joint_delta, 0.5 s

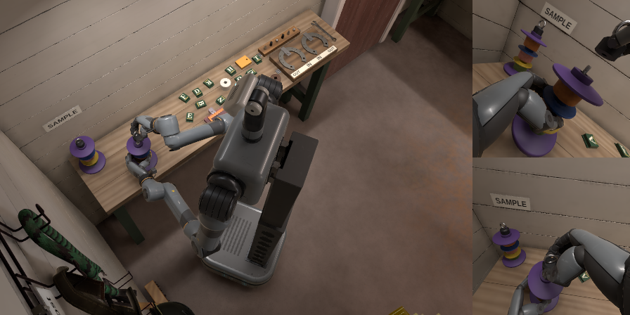R joints 13 12 -47 114 -21 -88 100, 528 -10 237, 32 39 -86, 77 -64 0, 24, tips 16 27 123, 25 67 125, 6 67 124, -14 43 56. L joints -1 17 -38 81 -14 5 104, 534 -1 83, 23 -91 -33, -97 -24 -1, 48, tips 18 -14 124, 26 -79 125, 6 -79 124, -16 -88 121. Torso joints 836. Base. Camera -88 600 1685, 13 -42 -90, -93 -37 4

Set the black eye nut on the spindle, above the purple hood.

R513507494484511511517485t504524492i499484495m500489496r500500500 L501496499493501498499485t503459487i498526494m500516496r500504500 T499 B500500500
